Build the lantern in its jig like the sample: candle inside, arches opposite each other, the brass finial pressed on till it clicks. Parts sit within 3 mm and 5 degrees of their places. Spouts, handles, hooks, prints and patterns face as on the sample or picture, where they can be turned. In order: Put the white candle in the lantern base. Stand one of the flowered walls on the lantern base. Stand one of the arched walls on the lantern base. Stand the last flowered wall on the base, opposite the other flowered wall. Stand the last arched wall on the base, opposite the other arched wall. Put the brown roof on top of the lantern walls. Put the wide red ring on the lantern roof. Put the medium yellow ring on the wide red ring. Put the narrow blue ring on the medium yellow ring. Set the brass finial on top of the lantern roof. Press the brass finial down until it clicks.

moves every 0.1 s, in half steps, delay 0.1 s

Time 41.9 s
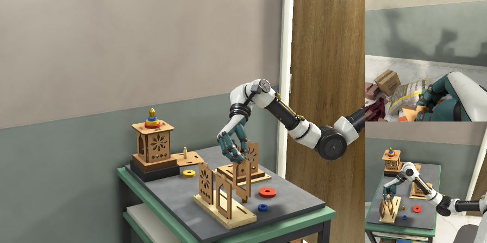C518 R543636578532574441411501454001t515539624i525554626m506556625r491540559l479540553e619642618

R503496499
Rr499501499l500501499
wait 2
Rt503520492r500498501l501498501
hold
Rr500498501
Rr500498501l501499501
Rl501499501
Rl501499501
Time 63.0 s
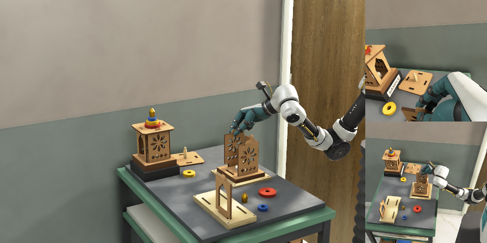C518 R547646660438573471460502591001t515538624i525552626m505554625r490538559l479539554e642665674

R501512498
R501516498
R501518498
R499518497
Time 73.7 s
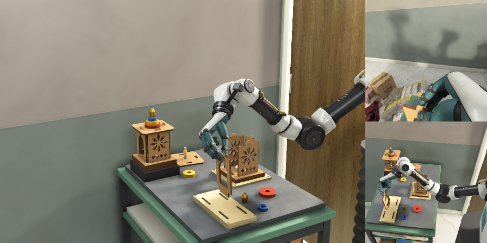C518 R530636584530575441411499454001t515540624i523556625m505555625r490538558l479539553e606640638

R514502615498498503500
R519502614498498503500
R524500615499498504500
R527502614
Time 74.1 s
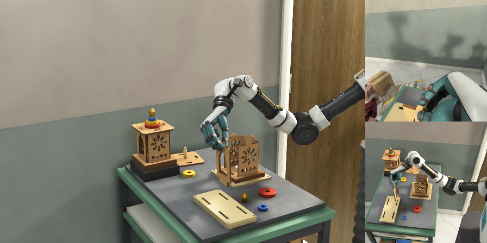C518 R532637607529575440412497453001t515540624i523556625m505555625r490538558l479539553e608643661

R528504613499498502500
R528508613499498502500
R527510610
R524514593
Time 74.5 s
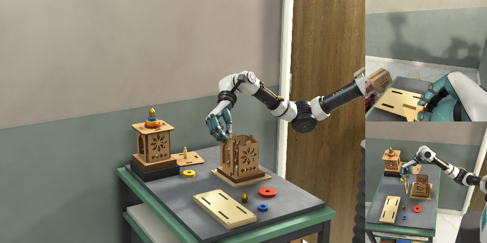C518 R537639629528575440412495452001t515540624i523556625m505555625r490538558l479539553e615639688

R518516570
R511516541
R505512521
R506508506
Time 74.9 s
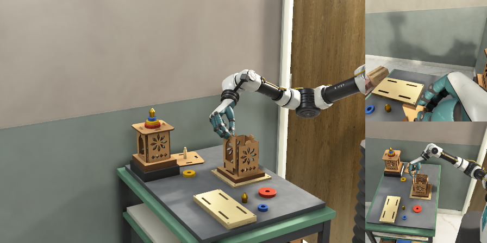C518 R540642644528575440412494452001t515540624i523556625m505555625r490538558l479539553e623632704

hold
hold
hold
R501496498
R501500498502498501500
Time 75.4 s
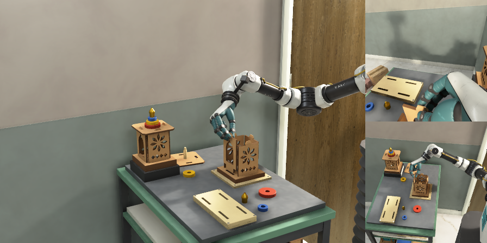C518 R541643645528575440412495452001t515540624i523556625m505555625r490538558l479539553e624631705

R501504498
R503506499
R503508499
R503508499
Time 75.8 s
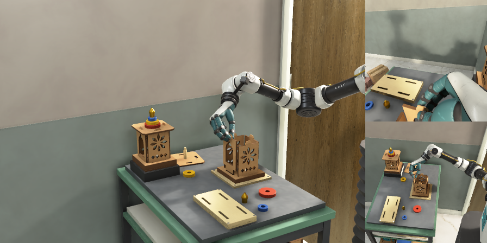C518 R541645645529575441413495451001t515540624i523556625m505555625r490538558l479539553e623632704

R503510499
R503510499
R503512499
R503512499
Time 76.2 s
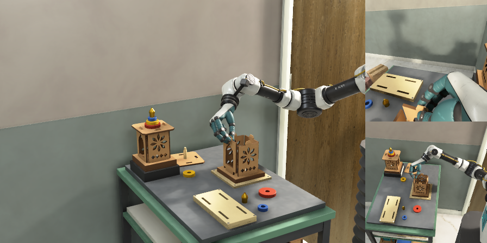C518 R541647645528575441413494451001t515540624i523556625m505555625r490538558l479539553e624633704

R503514499
R502514497
R502514497
R502514497
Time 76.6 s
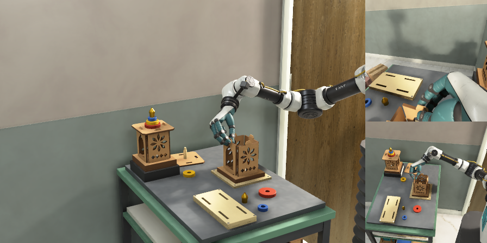C518 R541649645528575441413494451001t515540624i523556625m505555625r490538558l479539553e624634703

hold
R504502498
R504498498
hold
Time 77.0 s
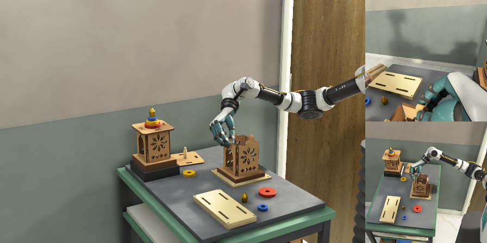C518 R541650645528575441413494451000t516540625i523556625m505555625r490538558l479539553e624634703

R504498498500500500500
hold
hold
Rt501518493i498492497m500490495l500499501
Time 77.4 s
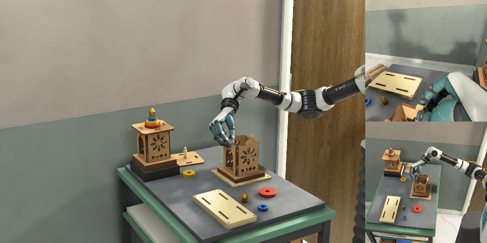C518 R541650645528575441413494451000t516540625i523556625m505555625r490538558l479539553e624634703

Rt500508497i499496499m500495498
Rt500499500i500501500m500501500l500501500
Rt500497500i500502500m500503500l500501499
Rt500496500i500505500m500504500
Rt499490500i500510500m500509500r500500502l500500502
Rt499492500i501506500m501507500r500501505l500500503
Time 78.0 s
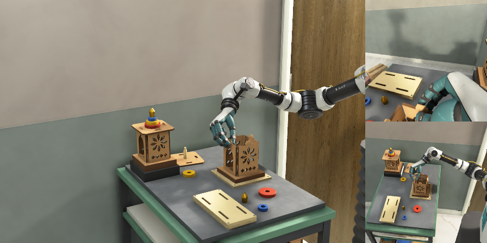C518 R541650645528575441413494451007t516537625i523559625m505558625r490538558l479539553e625634703

hold
hold
Rr500500502l500500502
Rr500500502
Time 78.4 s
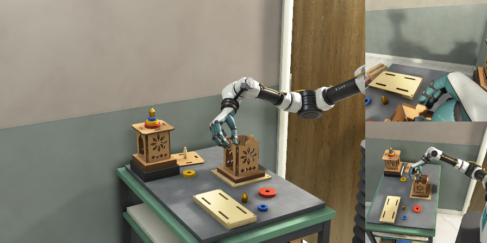C518 R541650645528575441413494451021t515529625i524565625m506565625r490539564l478539556e625634703

R501488498r500501501
R501478498r500501501l501500502
R503460499
R504444498r500501501
R503440499
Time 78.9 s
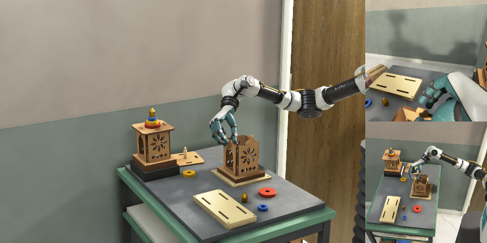C518 R541647645528575441413494451021t515529625i524565625m506565625r490540565l479539559e624633704

R503452499
R503468499
hold
hold
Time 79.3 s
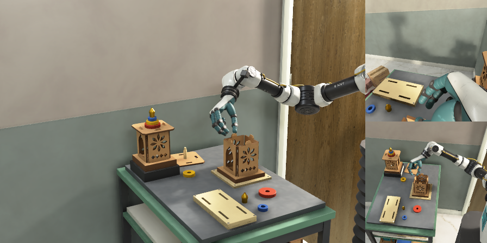C518 R541638645528575441413494451021t515529625i524565625m506565625r490540566l479539559e622629705

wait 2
Rt499494501i499508502m500495497
Rt499481502i497522503m499483482
Rt500468500i497532500m500480465
Rt501467497i494530496m501487457
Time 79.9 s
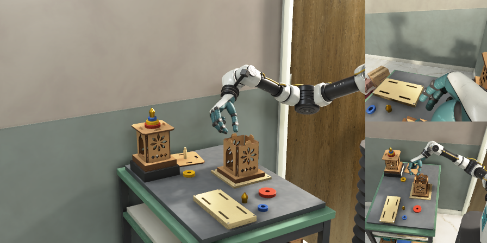C518 R541638645528575441413494451030t514521626i523575628m505556619r490540566l479539559e622629705

Ri494518496m501498472
Ri495508497m500500487
Rt500496499m500500496
hold
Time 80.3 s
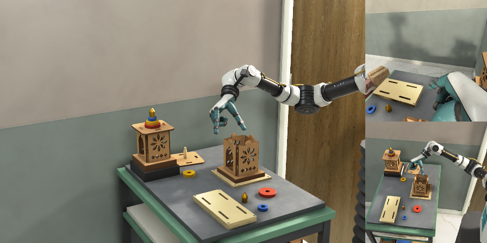C518 R541638645528575441413494451070t515489623i516605624m506544577r490540566l479539559e622629705

hold
Rm500500499
hold
R501494498t500512501i500494500
R499482502500502500500i500489500
R492472512500508500500t500514501i500489500
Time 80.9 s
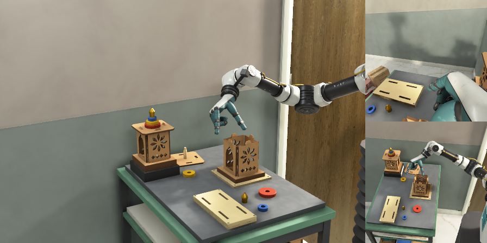C518 R541638645528575441413494451067t515491624i515601625m506544574r490540566l479539559e622629705

R479472532500516500500t500513500i500489500
R465480549498524499500t500513500i500488500
R455494559497534498500t500512500i500488500
R454506558497540498500t500511500i500488500
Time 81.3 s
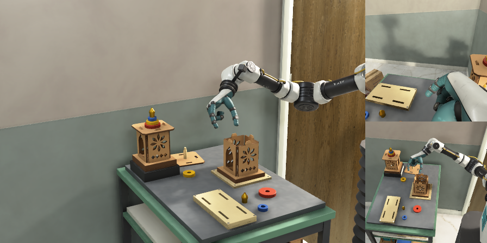C518 R536634650523575438409495460040t515509624i515584626m506544574r490540566l479539559e622626707

R458516556497542498500t500510500i500488500
R462518549498542499500t500509500i500495500
R467520545498544499500t499500500
R470522540497544498500t501508498i501488497m500500499r500500499l500500499
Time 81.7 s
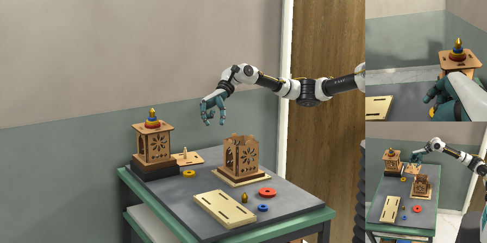C518 R527636661507573432401496485020t515522624i515570626m506544574r490540566l479539559e625624711

R473524537497542498500t500503500i500497500m500500501r499500500l500500501
R471524536497542498500t501512498i501489498m500500499r500500499l500500499
R472526534497542501500t499498501i499503501m500500501r500500501l500500501
R472528534497544501500t499498501i499504501
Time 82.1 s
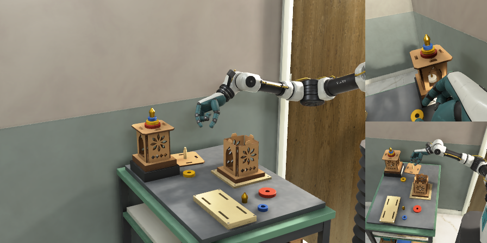C518 R520641669488572431401497514011t516528624i516564625m506543574r490540565l479539559e629625713

R474530535497544501500
R472530534496544499500t500499500
R471534536496542499500
R468538536496542499500
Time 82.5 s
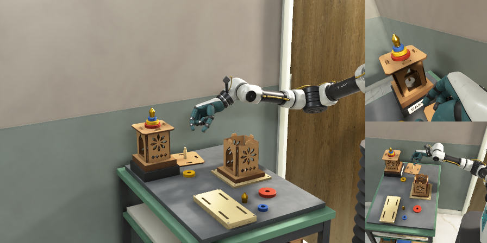C518 R514647677469570436409498541015t515526625i515567626m506544575r490540566l479539560e630632710

R465544541497544501500
R464550543497542501500
R469552539499534502500
R474550531499524502500
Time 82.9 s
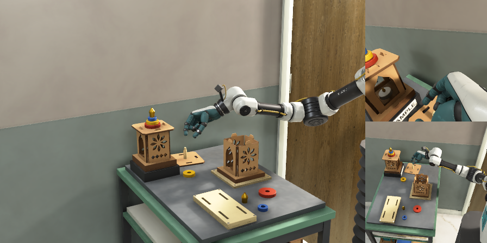C518 R506656685453568445424500565015t515526624i515567626m506544575r490540566l479539560e628641700

R486538517499516502500
R494520508
R502506501
hold
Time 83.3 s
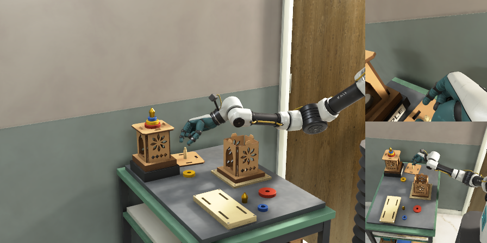C518 R502664690446568450432500574015t515526624i515567626m506544575r490540566l479539560e626645693

hold
R503498499
R503504499500502500500
R503512499
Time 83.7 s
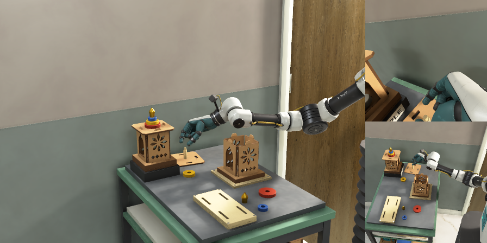C518 R502665690446568450433500574015t515526624i515567626m506544575r490540566l479539560e626645693

R503522499
R504530501
R504532501
R503528499
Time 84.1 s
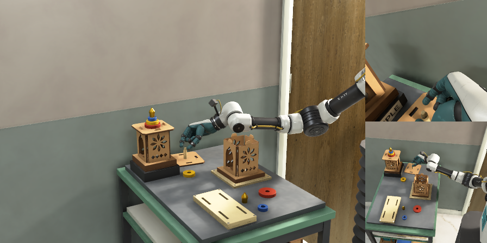C518 R502670690445568451433500574015t515526624i515567626m506544575r490540566l479539560e626647692

R501518498
R503510499
R503502499
hold
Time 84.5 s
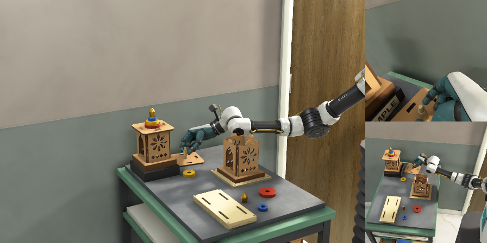C518 R502674690445567451433500574015t515526624i515567626m506544575r490540566l479539560e626648690

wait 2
Rt500505500i500494500
hold
Rt500505500i500494500
Rt500504500i501494500
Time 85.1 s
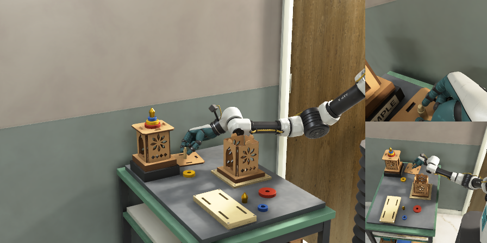C518 R502675690445568451433500574009t515529624i515563626m506543575r490540566l479539560e626648690

Rt500504500i501494500
Rt500504500i501494500
Rt500503499i500495498
Rt501511496i502487495m500500497r500500498l500500498
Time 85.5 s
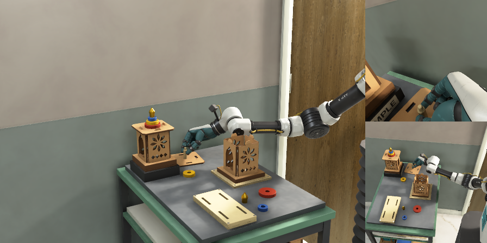C518 R502674690445568451433500574004t515532625i516558627m506543575r490540566l479539560e626648690

Rt502519493i503481492r500500497
Rt502522492i504480491m500500497r500500497l501500497
Ri504479491m500500497r500500497
Rm500500497r500500497l501501497
Rm500500497r500500497
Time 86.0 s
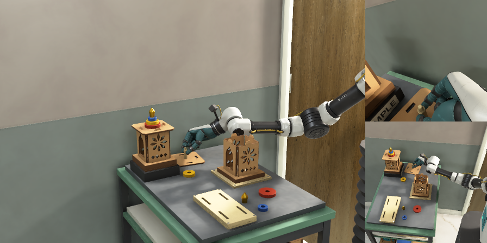C518 R502675690445568451433500574002t515533624i516556625m506544571r490540563l479539557e626648690

Rm500500497r500500497l500500498
Rm500500497r500500497l500500498
R504494498
R504482498502498501500t503521492m500500497r500501498l500501498
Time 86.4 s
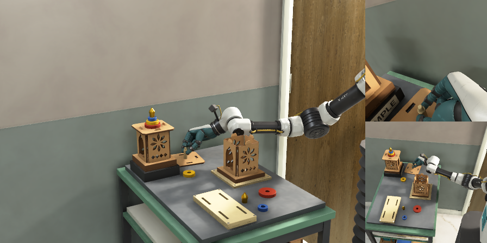C518 R502675690445568451433500574002t515534624i516556625m506544567r491540559l479540553e626648690

R505466496502496501500
R509442490500488500500
R515426481500480500500m500501498r499501499l500501499
R522416474500470500500
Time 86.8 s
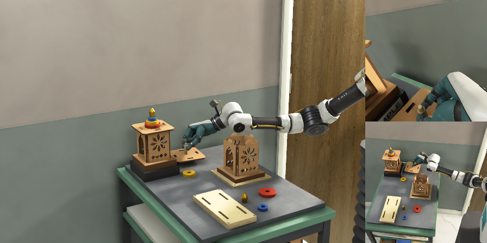C518 R503668689448568448430500571002t515534624i516557625m506544564r491541557l479541552e627647692

R527416467500464500500
R531422465501458498500r500501499
R531434465501456498500
R528442469500456500500
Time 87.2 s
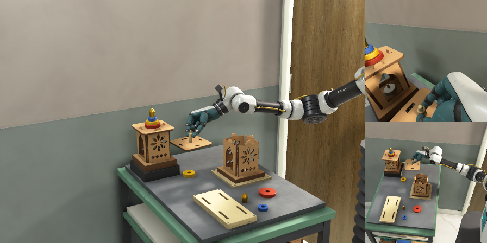C518 R508654683462568438415500552002t515534624i516557625m506545563r490542556l478542551e628638703

R527448470498458499500
R527450470498458499500
R529452471500458500500
R529456471500458500500
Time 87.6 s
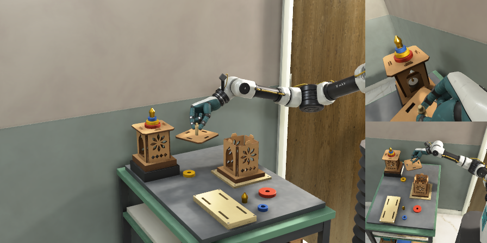C518 R513645677481568429404501527002t515534624i516557626m506545563r490542556l478542551e627629709

R530458470500458500500
R530460470500458500500
R532462471500458500500
R533464469500458500500
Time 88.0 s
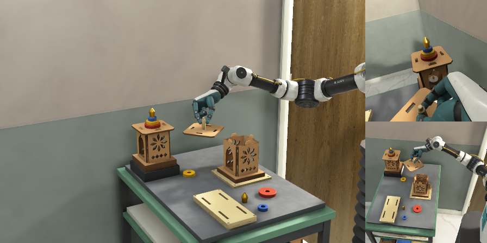C518 R519637671501568427400500499002t515534624i516557626m506545563r490542556l478542551e624624709

R534468467498458499500
R537468467500458500500
R540470466500458500500
R542472466500458500500
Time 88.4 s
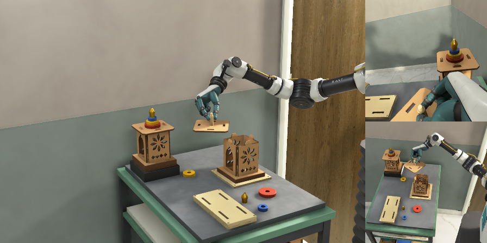C518 R526632665521568430404500471002t515534624i516557626m506545563r490542556l478542551e618623705

R543476464500458500500
R547480462500458500500
R552486458500458500500
R561494456500458500500
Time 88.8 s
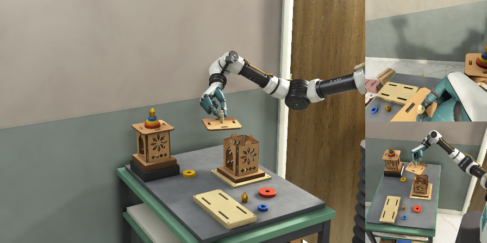C518 R535628658540568439416500446002t515534624i516557626m506545563r490542556l478542551e612622699

R565504454500460500500
R561518459501466498500
R551530467499474497500
R533528479498484499500
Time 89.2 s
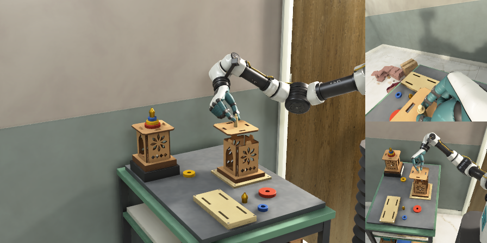C518 R547631651554568450432501427002t515534624i516557626m506545563r490542556l478542551e612625696

R518520491
R507508497500498500500
hold
hold
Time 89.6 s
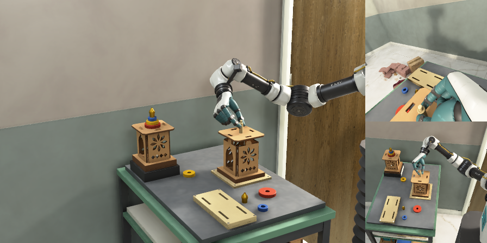C518 R550635649557567453436501423002t515534624i516557626m506545563r490542556l478542551e613628696

hold
R504496501
R503500502502502501500
R505508503
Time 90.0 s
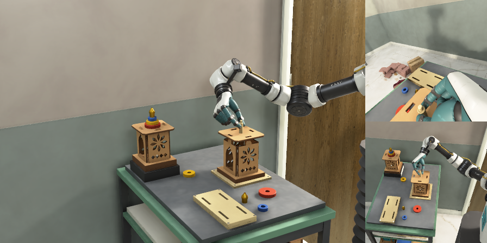C518 R550635649557568453436501423002t515534624i516557626m506545563r490542556l478542551e613628696

R503516502502502501500
R504522501
R503522499
R503514499
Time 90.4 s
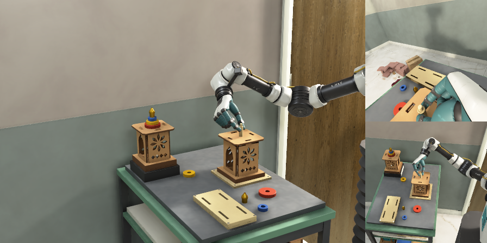C518 R550639650556568453435501424002t515534624i516557626m506545563r490542556l478542551e614629697

R503508499
Rt504521492r500501500
hold
hold
Rt502511497i502489496
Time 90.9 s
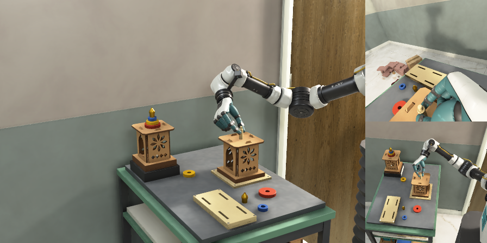C518 R550641650556568453435501424003t516533624i517557626m506545563r490543556l478542551e615629697

Rt499500500i500499500r500499500
Rt500498500i500502500
Rt500496500i499504500
Rt500490500i499512499m500500502r500499502l500499501
R504496498t500478500i499524499m500501504r500497503l500500503
Rt500474500i500528500m500499504r500499506l500499504
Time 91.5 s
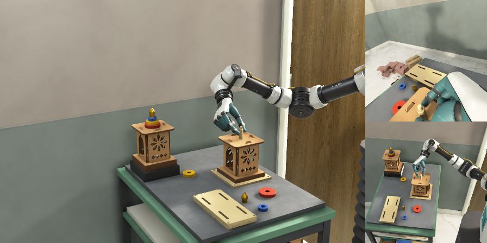C518 R550641650556568453435501424015t515525624i516566625m506545564r490541557l478541552e615629697

Rt500482500i500519500m500498508l501497504
Rm500498507r500499503l501498504
Rr500500502l501499504
Rm500500502r500500502l500500502
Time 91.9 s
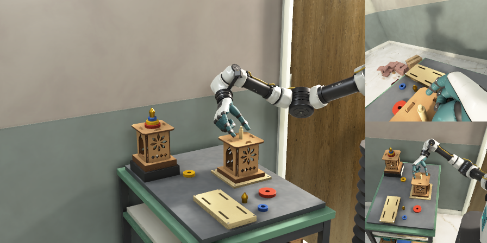C518 R550641650556568453435501424048t515504624i515590625m506543573r490540563l479539557e615630697

Rr500500502l500500502
Rr500500502l500500501
hold
R503492499
R503490499
R504482498
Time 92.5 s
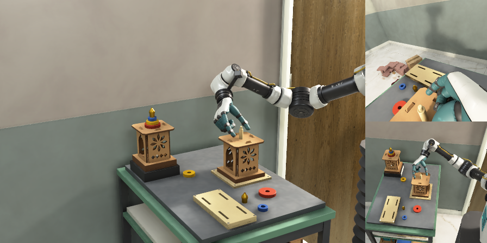C518 R550640650556568453435501424049t515503624i515590625m506543574r490540566l479539560e615629697

R503474495500502500500
R507460483
R511448466502504501500
R521454440502506504500
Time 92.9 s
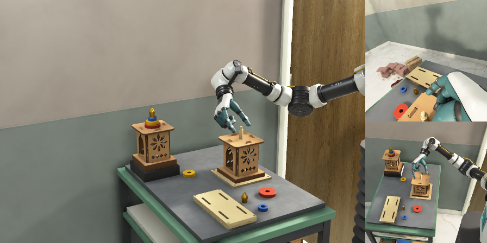C518 R550635648556568452434501425049t515503624i515590625m506543574r490540566l479539560e614628697

R529472414506510506500
R539500396507514507500
R542524395507518507500
R544544399509522508500
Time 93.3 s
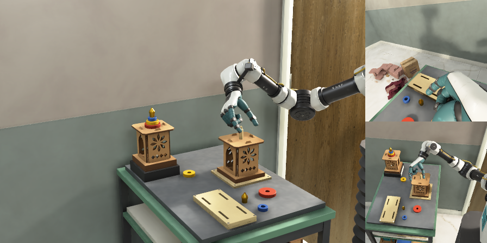C518 R555632631549572451429502430049t515503624i515590625m506543574r490540566l479539560e616632696

R544558409510524509500
R545566419514528512500
R544572431515532513500
R540572445515536513500
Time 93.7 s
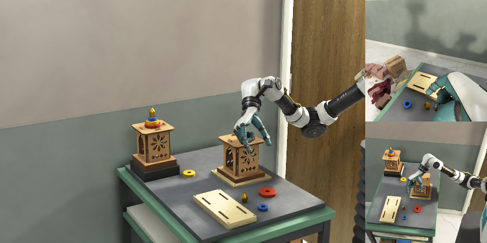C518 R562644615536579450418502443049t515503624i515590625m506543574r490540566l479539560e623647688

R535574459517536511500
R530576477518536510500
R526580493519536508500
R519578511517532507500
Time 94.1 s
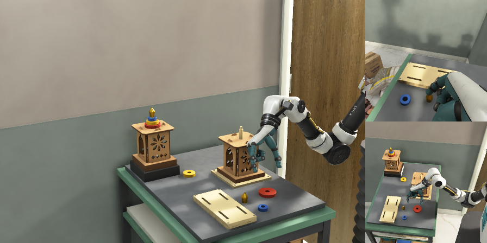C518 R568659607519586452407500464049t515503624i515590625m506543574r490540566l479539560e639666666

R510570524514524505500
R502554526511514502500
R499536516506508502500
R498518506
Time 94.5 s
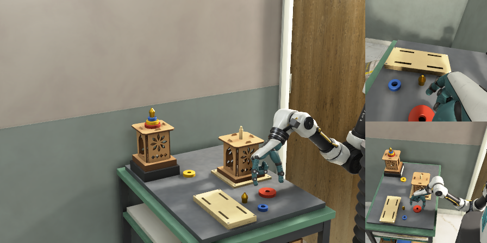C518 R569672612510589456402501479049t515503624i515590625m506543574r490540566l479539560e653672658

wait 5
R501498498
hold
hold
hold
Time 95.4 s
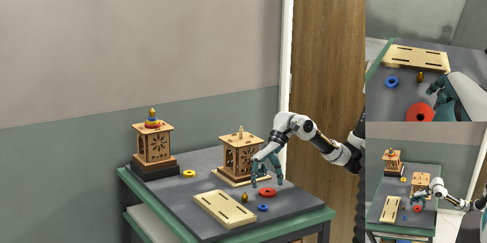C518 R569674612509590457402500479049t515503624i515590625m506543574r490540566l479539560e654672658

R502506497
R503516495
R502526497
R502528497
R503522499
